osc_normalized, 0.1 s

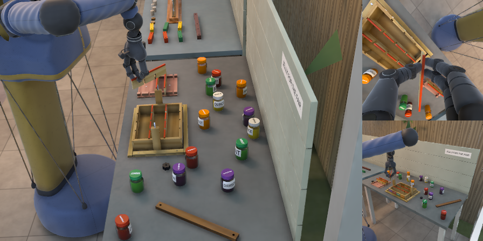R 516 -144 213, -8 6 -100, -85 52 10, 0, tips 0 -11 174, 15 11 176, -15 11 177. Base. Camera 1214 -1734 1185, -25 78 -58, 96 27 -6

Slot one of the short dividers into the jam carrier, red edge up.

[0.048, -0.137, 0.008, -0.001, -0.002, -0.109, 1.00, 0.000, 0.000, 0.000, 0.000, 0.000, 0.000, 0.000, 0.000, 0.000, 0.000, 0.000, 0.000]
